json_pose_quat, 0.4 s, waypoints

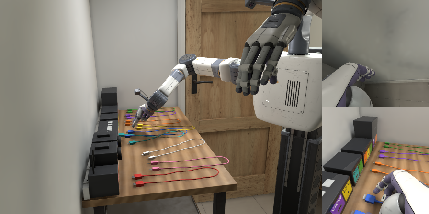R 378 -646 70, 46 -34 -82, -59 -81 0, 26, tips 15 19 124, 15 75 125, 6 43 74, -10 41 65, -21 39 59. L 601 170 433, 0 0 -100, -100 0 0, 96, tips 15 12 123, 21 -106 124, 4 -106 125, -13 -107 122, -28 -104 102. Base. Camera 1104 463 551, -61 -74 -29, -77 64 -2
{"right": {"position": [0.378, -0.646, 0.070], "rotation": [0.095, 0.907, -0.294, 0.286], "gripper": 0.026, "thumb": [0.015, 0.019, 0.124], "index": [0.015, 0.075, 0.125], "middle": [0.006, 0.043, 0.074], "ring": [-0.010, 0.041, 0.065], "little": [-0.021, 0.039, 0.059]}, "left": {"position": [0.601, 0.170, 0.433], "rotation": [0.000, 0.707, -0.707, 0.000], "gripper": 0.096, "thumb": [0.015, 0.012, 0.123], "index": [0.021, -0.106, 0.124], "middle": [0.004, -0.106, 0.125], "ring": [-0.013, -0.107, 0.122], "little": [-0.028, -0.104, 0.102]}, "base": [0.000, 0.000, 0.000]}

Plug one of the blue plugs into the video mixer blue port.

{"right": {"position": [0.358, -0.661, 0.044], "rotation": [0.095, 0.906, -0.299, 0.285], "thumb": [0.015, 0.018, 0.124], "middle": [0.006, 0.044, 0.074], "ring": [-0.010, 0.040, 0.066]}, "left": {"position": [0.602, 0.170, 0.433]}}
